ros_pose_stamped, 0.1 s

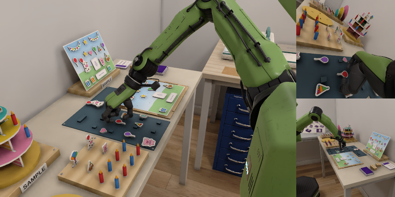R 505 -320 8, 6 -1 -100, 76 65 4, 17, tips 17 24 106, 17 70 107, 6 43 74, -10 40 66. Base. Camera 230 346 522, 21 -84 -51, -97 -24 -1
pose: {position: {x: 0.5051, y: -0.3196, z: 0.0080}, orientation: {x: 0.416, y: 0.909, z: 0.008, w: 0.031}}
gripper: {position: 0.0175}
thumb: {thumb_x: 0.0173, thumb_y: 0.0242, thumb_z: 0.1064}
index: {index_x: 0.0171, index_y: 0.0699, index_z: 0.1074}
middle: {middle_x: 0.0064, middle_y: 0.0434, middle_z: 0.0740}
ring: {ring_x: -0.0097, ring_y: 0.0404, ring_z: 0.0656}
base: {forward: 0.0000, left: 0.0000, turn_left: 0.000}

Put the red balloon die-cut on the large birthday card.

pose: {position: {x: 0.5052, y: -0.3199, z: 0.0048}, orientation: {x: 0.417, y: 0.908, z: 0.006, w: 0.032}}
gripper: {position: 0.0176}
thumb: {thumb_x: 0.0172, thumb_y: 0.0240, thumb_z: 0.1064}
index: {index_x: 0.0171, index_y: 0.0699, index_z: 0.1072}
middle: {middle_x: 0.0063, middle_y: 0.0435, middle_z: 0.0742}
ring: {ring_x: -0.0098, ring_y: 0.0406, ring_z: 0.0652}
